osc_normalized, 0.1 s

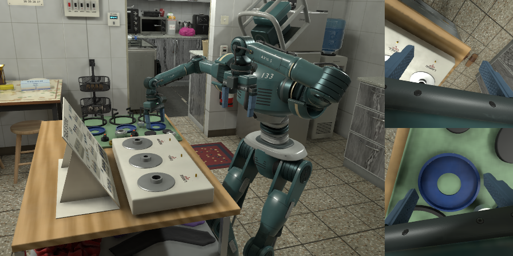R 245 -529 30, -6 13 -99, 93 36 -1, 110. L 332 118 296, 0 0 -100, 0 100 0, 110. Base. Camera 1145 882 632, -59 -73 -35, -79 62 4

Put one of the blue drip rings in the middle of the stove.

[0.001, 0.003, -0.027, 0.000, 0.000, 0.000, -1.00, 0.000, 0.000, 0.000, 0.000, 0.000, 0.000, -1.00, 0.000, 0.000, 0.000]
